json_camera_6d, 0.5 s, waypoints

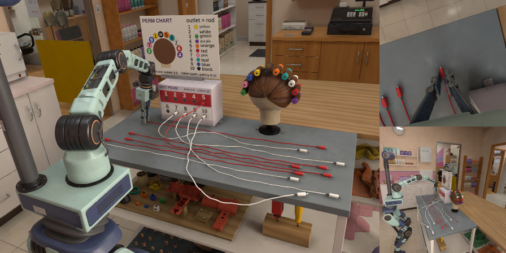R -232 -41 1704, -9 86 50, 46 -41 79, 12. Base. Camera 702, -8 -90 -43
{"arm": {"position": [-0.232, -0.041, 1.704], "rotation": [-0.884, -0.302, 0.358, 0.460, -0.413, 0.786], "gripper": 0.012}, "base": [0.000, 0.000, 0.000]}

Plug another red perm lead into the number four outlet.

{"arm": {"position": [-0.226, -0.064, 1.651], "rotation": [-0.741, -0.391, 0.546, 0.669, -0.362, 0.649], "gripper": 0.000}, "base": [0.000, 0.000, 0.000]}
